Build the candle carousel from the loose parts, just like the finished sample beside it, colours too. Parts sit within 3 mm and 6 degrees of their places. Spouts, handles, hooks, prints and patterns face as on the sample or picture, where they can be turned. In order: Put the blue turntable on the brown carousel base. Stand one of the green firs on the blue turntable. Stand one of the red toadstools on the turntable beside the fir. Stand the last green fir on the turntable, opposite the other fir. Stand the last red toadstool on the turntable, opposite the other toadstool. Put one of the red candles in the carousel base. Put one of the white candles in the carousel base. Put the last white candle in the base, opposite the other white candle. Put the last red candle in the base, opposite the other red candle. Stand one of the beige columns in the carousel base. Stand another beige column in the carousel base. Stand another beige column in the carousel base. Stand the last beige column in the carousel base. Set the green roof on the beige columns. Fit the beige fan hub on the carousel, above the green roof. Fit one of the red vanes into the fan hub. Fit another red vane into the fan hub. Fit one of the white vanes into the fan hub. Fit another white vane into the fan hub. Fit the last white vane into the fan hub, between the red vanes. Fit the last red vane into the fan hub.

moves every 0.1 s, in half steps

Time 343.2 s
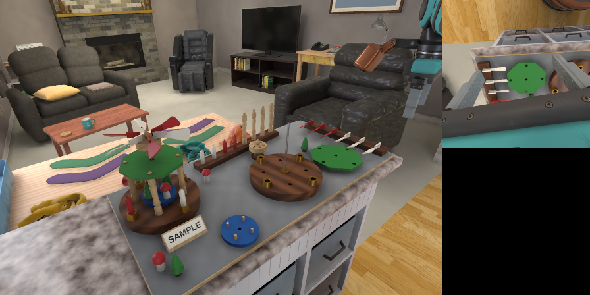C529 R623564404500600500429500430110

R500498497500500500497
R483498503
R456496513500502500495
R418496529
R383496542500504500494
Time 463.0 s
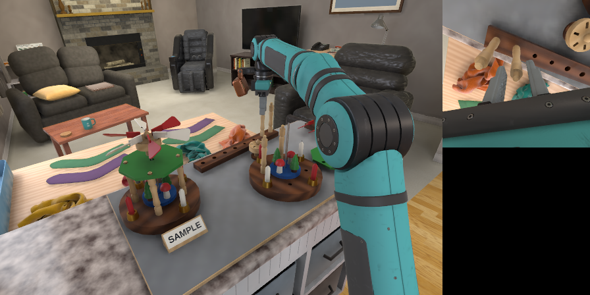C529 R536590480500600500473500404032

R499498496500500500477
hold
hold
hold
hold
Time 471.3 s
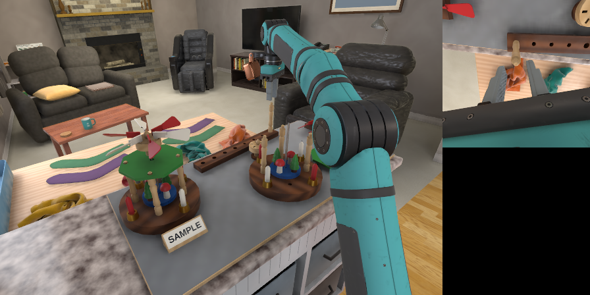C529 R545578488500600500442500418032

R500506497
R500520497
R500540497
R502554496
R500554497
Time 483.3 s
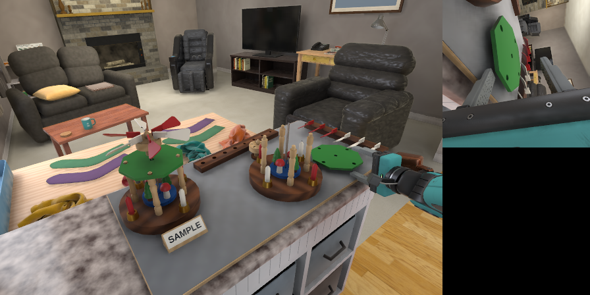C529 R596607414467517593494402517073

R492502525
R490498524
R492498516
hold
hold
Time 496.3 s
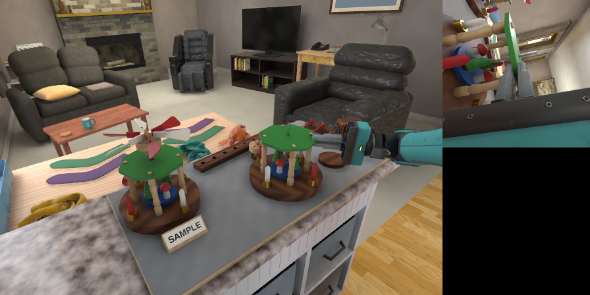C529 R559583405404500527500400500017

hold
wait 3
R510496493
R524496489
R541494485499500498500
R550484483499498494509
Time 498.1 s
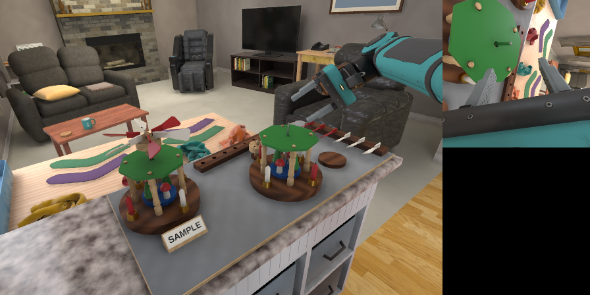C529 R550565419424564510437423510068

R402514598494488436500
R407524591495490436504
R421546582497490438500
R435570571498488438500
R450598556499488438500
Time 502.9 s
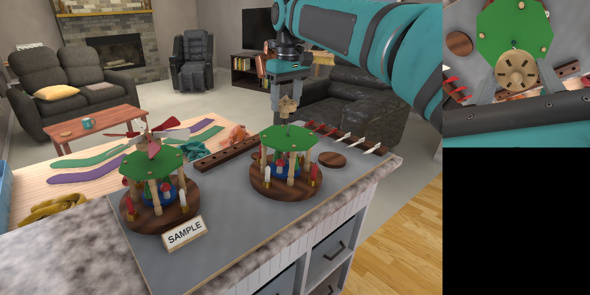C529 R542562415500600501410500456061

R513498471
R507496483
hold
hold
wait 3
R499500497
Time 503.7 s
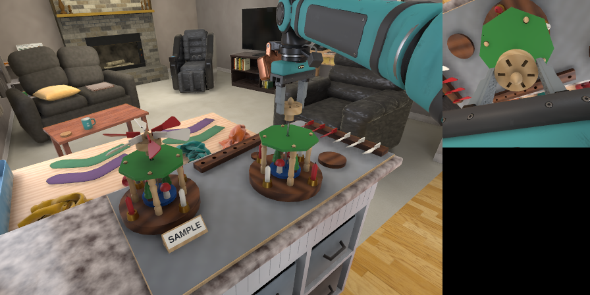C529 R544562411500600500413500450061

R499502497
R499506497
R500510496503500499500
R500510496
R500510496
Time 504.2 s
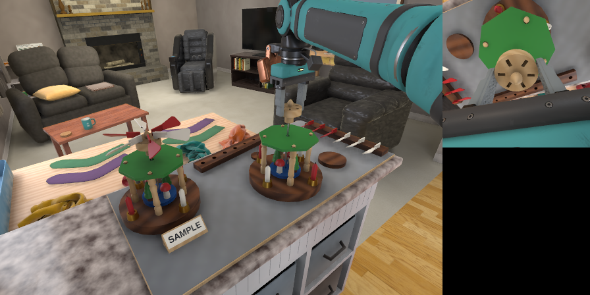C529 R544564411500600500413500450061

R499510497
R499512497
R499512497
R499512497
R499510497
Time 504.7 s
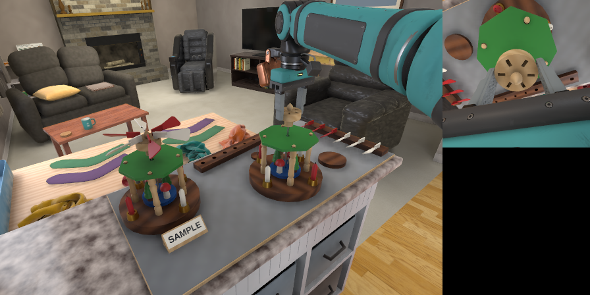C529 R544567411500600501413500450061

R500510496
R500510496
R500510496
R499512497
R499512497
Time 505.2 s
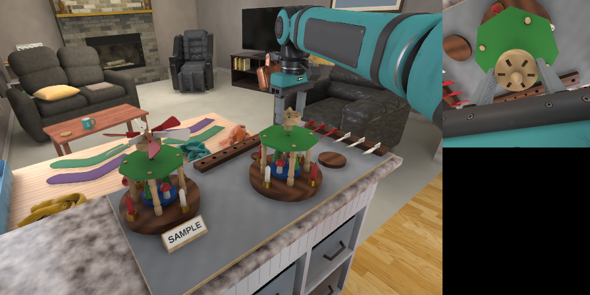C529 R544570411500600501413501450061

R499510497
hold
hold
hold
R499498497
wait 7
R499498497500500500515
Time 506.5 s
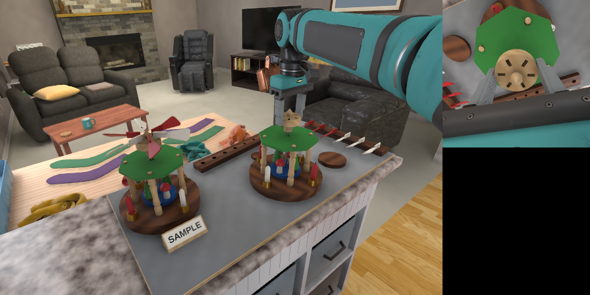C529 R544571411500600501413501450061

hold
hold
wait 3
R502482497
R502464497
R500438496
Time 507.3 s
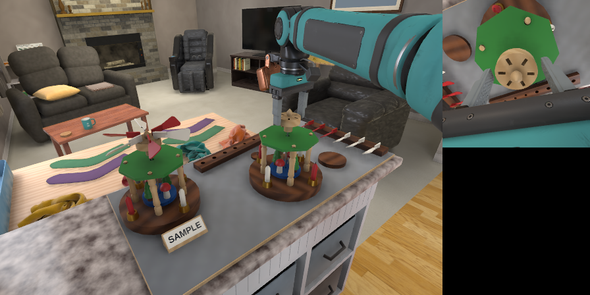C529 R544569411500600500413501450076

R506424501500504500493
R533430531500522500500
R566448566499544502488
R592464595499560502500
R605474608500568500489
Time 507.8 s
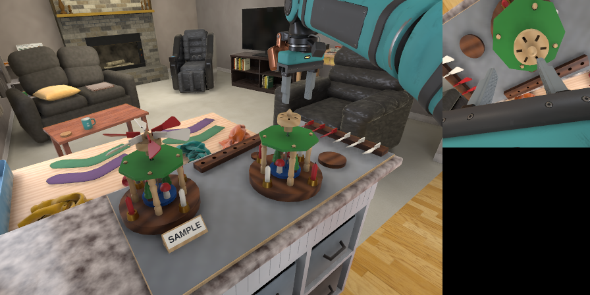C529 R551557419500600500406500466063

R610478609500572500500
R611482608500572498485
R609486609500572500500
R605494607500570498489
R602510603500566500500
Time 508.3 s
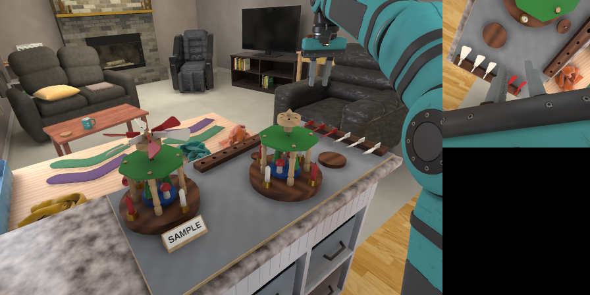C529 R573554441499600500401499515026

R596528597502562498496
R588554587502556500500
R577578577502552499500
R570600570500546500500
R564616562500542500500
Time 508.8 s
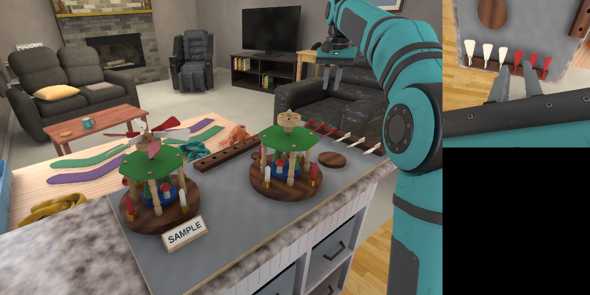C529 R589563458499600500413499549022

R561624559499538498500
R559630557502538499500
R557630557502538499500
R555628555502538499500
R550612549500534500500
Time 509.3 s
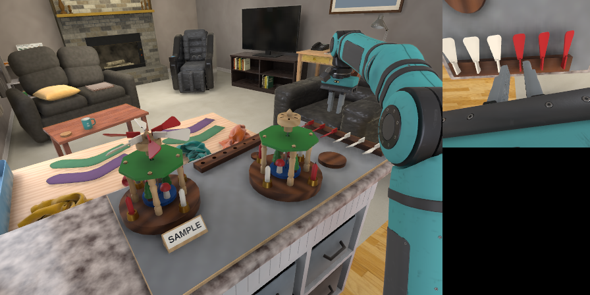C529 R602591471500600500431500573022

R541594541500528500500
R532566530500520500500
R521544519501512498500
R511524508501506498500
hold
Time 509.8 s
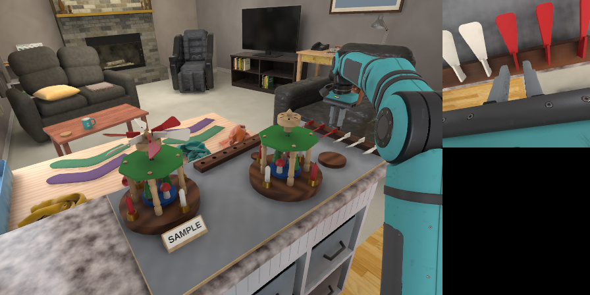C529 R608605478500600500442500581022

hold
hold
hold
R501504498
R503512500500502500500
R503524500
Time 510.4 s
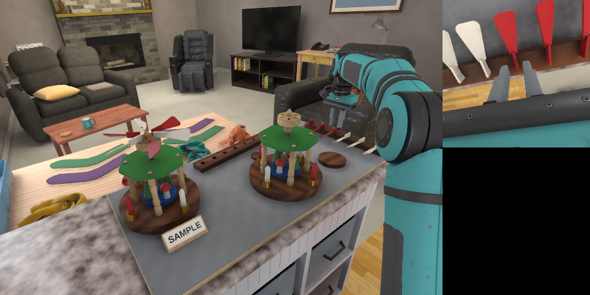C529 R608607478500600500443500582022

R503532500
R501530498
R501524498
R499514497
hold
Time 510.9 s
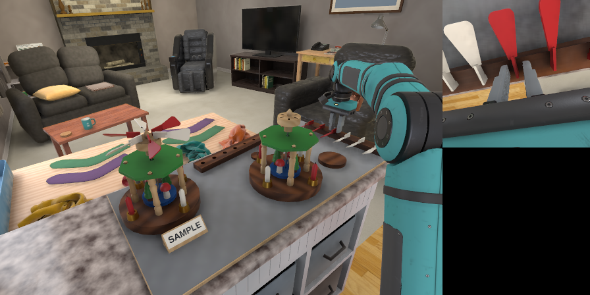C529 R609613478500600500443500582022

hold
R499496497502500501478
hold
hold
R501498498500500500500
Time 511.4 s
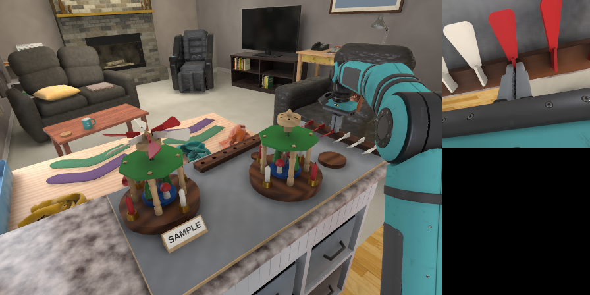C529 R609613478500600501443499582003

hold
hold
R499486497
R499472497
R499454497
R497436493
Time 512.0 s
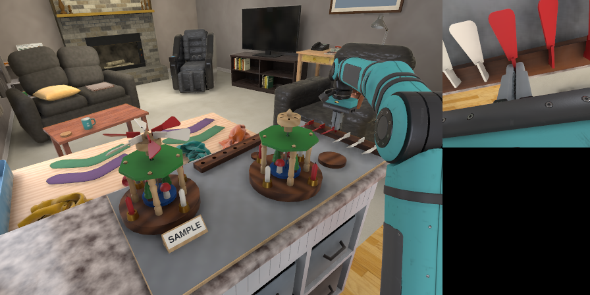C529 R609609478500600500443500582003

R481412478500494500500
R463386458500488500500
R449368440500484500500
R444360434499484502500
R444360432499484502500
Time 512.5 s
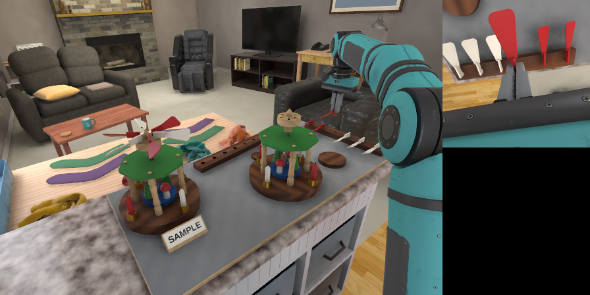C529 R601586470500600500437500577003

R443362434499482502500
R441360433499482502500
R440362429499482502500
R438372426499480501500
R432386420499478501500
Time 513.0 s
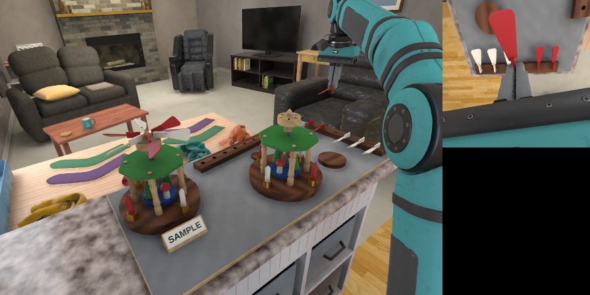C529 R590562458499600500428500570002

R423412410499476501500
R415434401499474501500
R404460390498472501500
R399478383497470502500
R393490378497468502500
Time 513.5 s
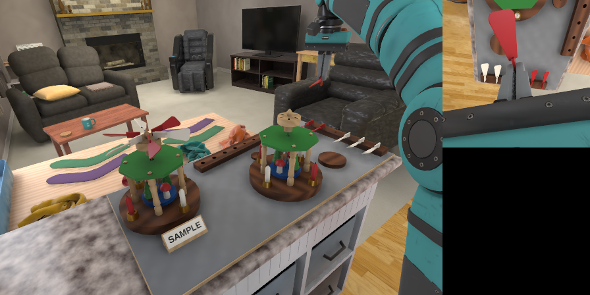C529 R571550436499600498416500554002

R393496376497468502500
R390498373498466501500
R390500373498466501500
R393508376498466501500
R402518388499470503500
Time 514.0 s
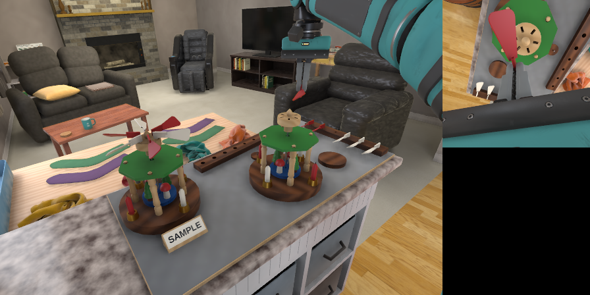C529 R549550412499600496406501533002

R428534416499478503500
R456544449
R481546476
R494538491
R498524494
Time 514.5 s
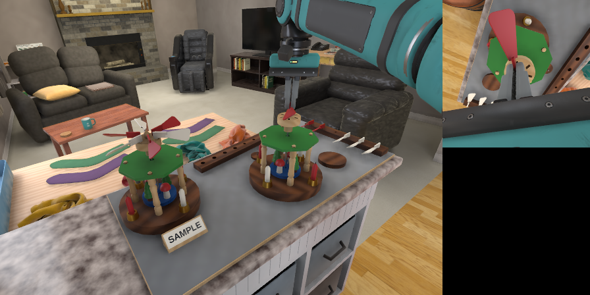C529 R542559404499600496403500526002

hold
hold
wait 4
R499500498
R499504498499500498500
R499508498
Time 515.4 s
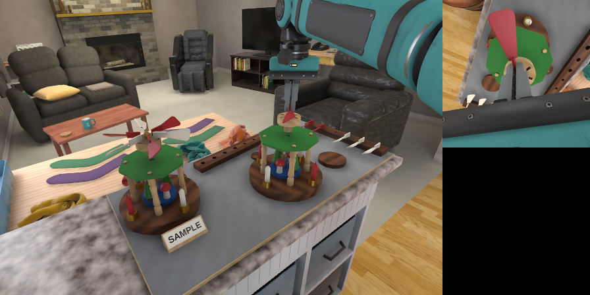C529 R542560404499600496403500526002

R499510498
R501512496
R501512496502500499500
R501512496504500499500
R499512496506500498500
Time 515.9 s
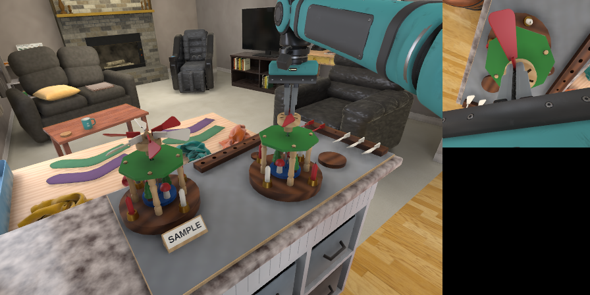C529 R542562404499600496403500526002

R499514496506500498500
R499514496506500498500
R499514498506500498500
R499516498
R501516498
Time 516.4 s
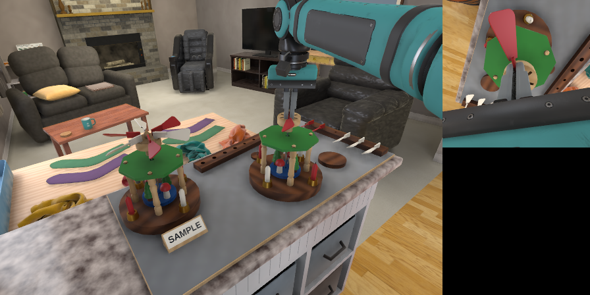C529 R542565404501600500403501526002

R501516498
R501514498
hold
hold
hold
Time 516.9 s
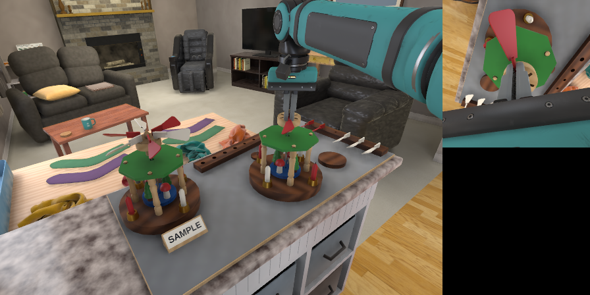C529 R542566403501600501403501526003

R500506500
R500500500498500501511
R502498499
hold
hold
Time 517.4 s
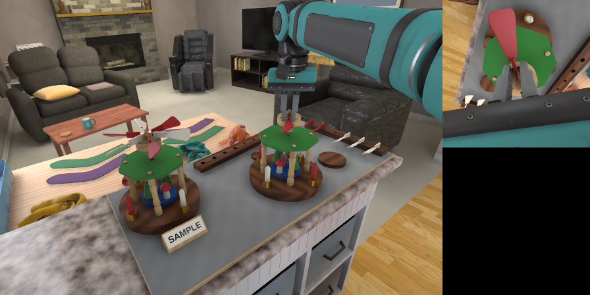C529 R542566404501600500403501526014

hold
hold
hold
R499488498
R499476498
R499462496
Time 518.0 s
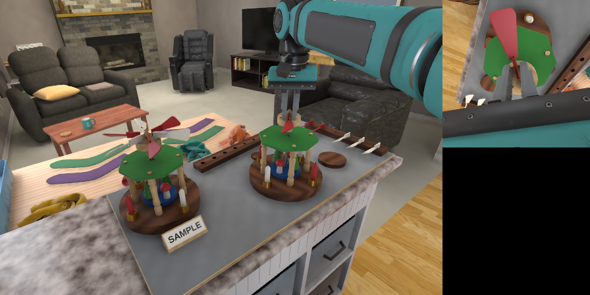C529 R542565404501600500403501526014

R505452503500502500503
R525450533500508500500
R551452573500518500500
R573462606500526500500
R587472628500530500505
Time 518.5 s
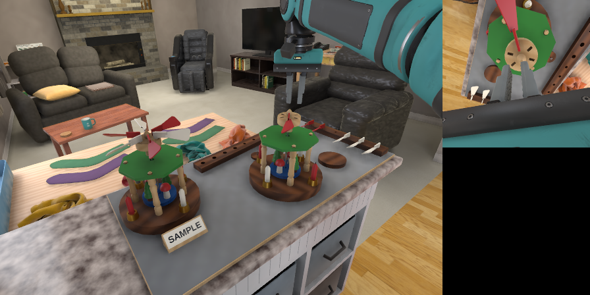C529 R548556413501600500406501533016

R596482636500532500500
R601490641500534500500
R600496641500534500500
R599500638502534499503
R595510635502532499500
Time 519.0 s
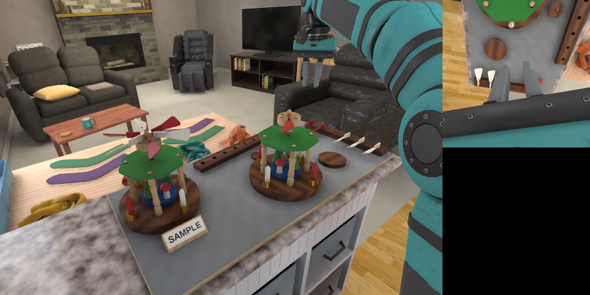C529 R565554438500600499414500551022

R590522628502530499500
R581546617500528500500
R573570606500524500500
R566596593500522500500
R561616585501520499500
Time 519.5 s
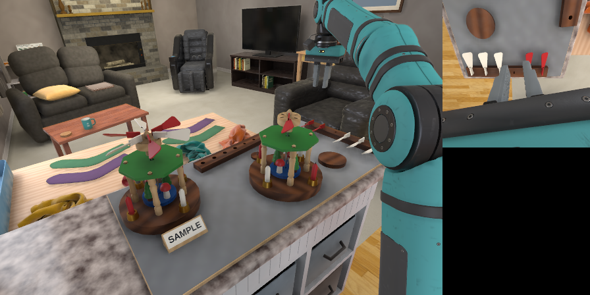C529 R583564464500600499427500568022

R557628578501520499500
R555634578501520499500
R554636577501518499500
R553632575501518499500
R548618567502516501500
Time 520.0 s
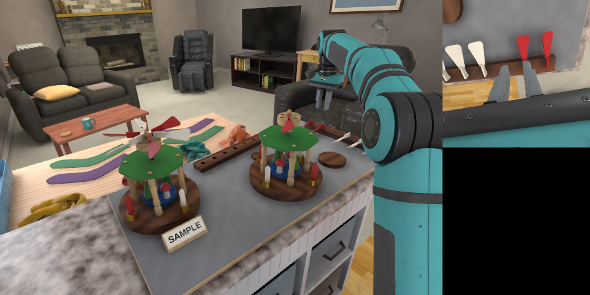C529 R594591481500600499437501577022

R540598556502514501500
R528570539502510501500
R519546524
R511522513501504498500
hold
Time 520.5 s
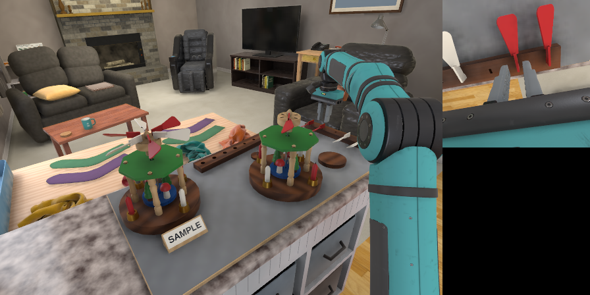C529 R600606489500600500442500582022

hold
hold
hold
R503510500
R503524500
R503536500
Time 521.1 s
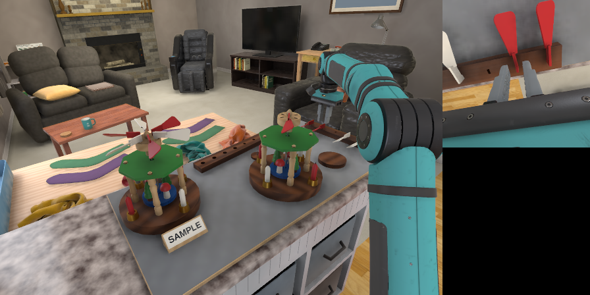C529 R600608490500600500443500582022

R501536498
R502526497
hold
hold
R500498497500500500478
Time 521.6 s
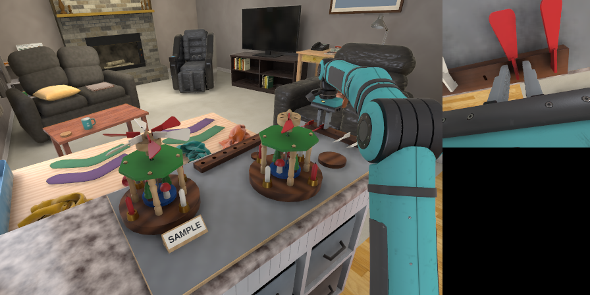C529 R601613490500600500443500582022

hold
hold
hold
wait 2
R500484497
R500472497
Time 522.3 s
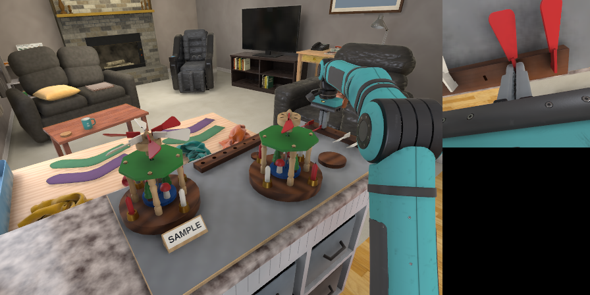C529 R601613490500600500443500582002

R500452497
R499438494502496501500
R488420479500474500500
R478406462500448500500
R468394446497428500500
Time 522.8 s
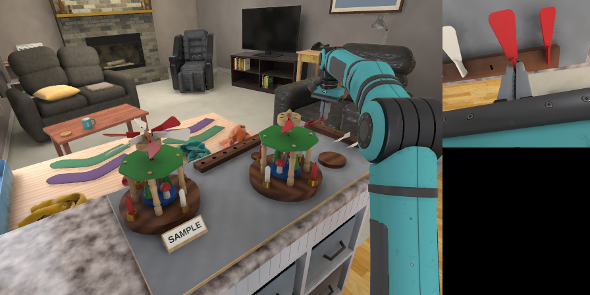C529 R600603489500600500437500578002

R463392439497420500500
R462390438499416501500
R462390438498416501500
R463390438498414501500
R463390437497414499500
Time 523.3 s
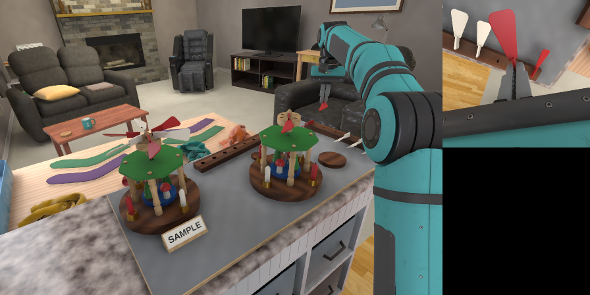C529 R592580476500600499404501527002

R463392436498414499500
R461396433498414498500
R457408430498416500500
R454420424498416500500
R450438416498416500500
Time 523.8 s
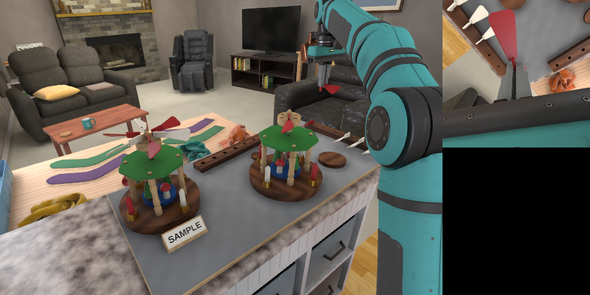C529 R584561463502600498405502469002

R445454411499414497500
R437470403499414497500
R435484396499414497500
R431492391498414499500
R432496388499412499500
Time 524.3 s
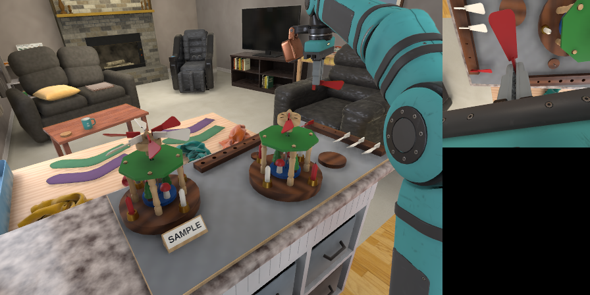C529 R572555445505600499439503421002

R428498384499408498500
R428502382499408498500
R429508387500412500500
R436512400500420500500
R446518415500432500500
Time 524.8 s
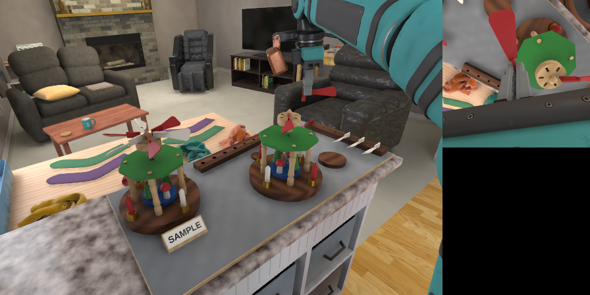C529 R558556423506600503496503400002

R455520430500442500500
R467518446500458500500
R477512463500470500500
R488504477
R495500488500492500500
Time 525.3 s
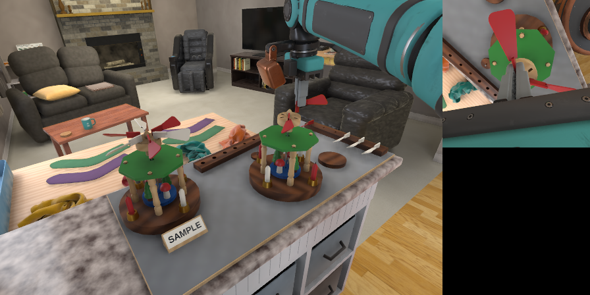C529 R551560413505600504524503403002

hold
hold
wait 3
R499500496500502500500
R499504496499504502500
R499508496499506502500
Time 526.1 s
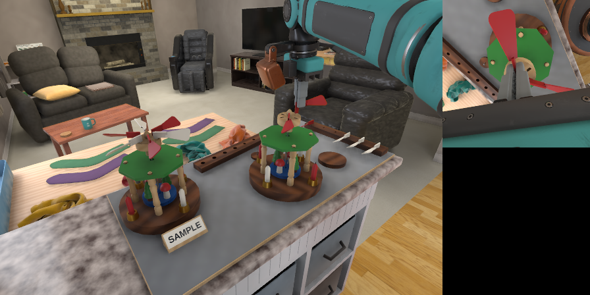C529 R551560412505600504526503403002

R501510496
R501512496500502502500
R501512496499500504500
R502512499497500505500
R502512499496500509500
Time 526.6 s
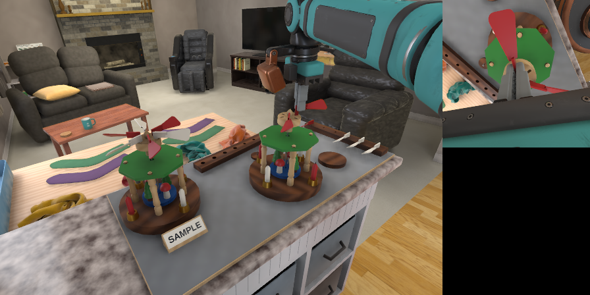C529 R551563412503600503524502403002

R502512500494500509500
R500512500496500509500
R500514498496500507500
R499516498
R499516498
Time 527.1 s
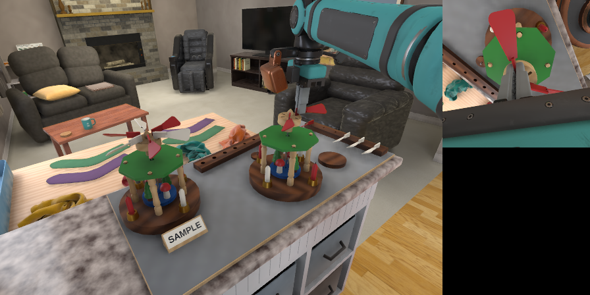C529 R551565412498600500524501403002

R499516498
R499514498
hold
R499512498
hold
hold
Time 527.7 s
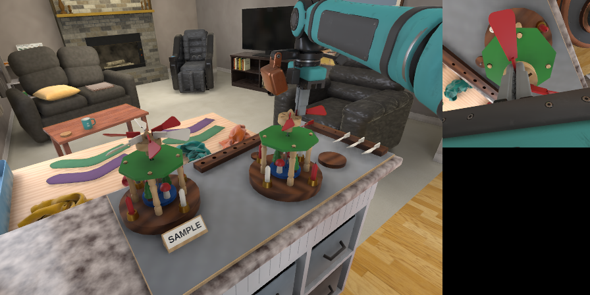C529 R551566412497600500524501403002

R499506498
R499500498498500500511
hold
R499498498
hold
hold
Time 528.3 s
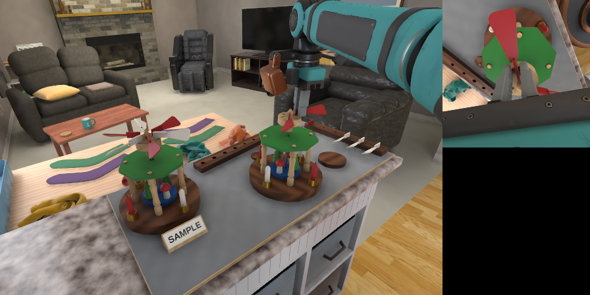C529 R551566413498600499524500403013

hold
hold
R499488498
R499478496
R499462496
R506452501
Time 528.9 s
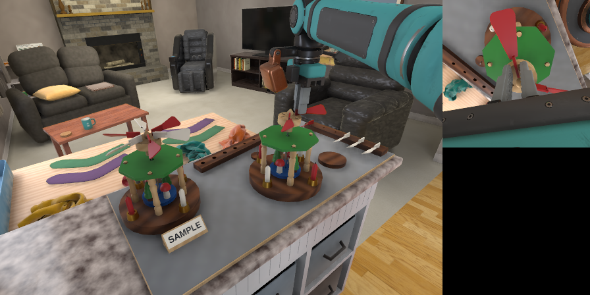C529 R551564412497600499524500403013

R538454530500494500500
R577460562500488500503
R610468587500482498500
R625472598501480498500
R627478600501478498500
